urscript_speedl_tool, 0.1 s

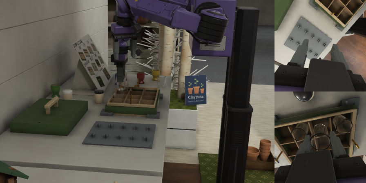R -71 417 1662, 0 100 1, 13 -1 99, 47. L -45 249 1362, -1 98 20, 94 -6 34, 57. Base. Camera 533, 0 28 96, 100 -2 0

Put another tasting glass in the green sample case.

speedl(in_tool([0.000, 0.000, 0.000, 0.00, 0.00, 0.00]), a=5) # right
rq_move(144) # right
speedl(in_tool([-0.098, 0.019, -0.083, 0.11, -0.10, -0.62]), a=5) # left
rq_move(100) # left
set_base([0.000, 0.000, 0.00])
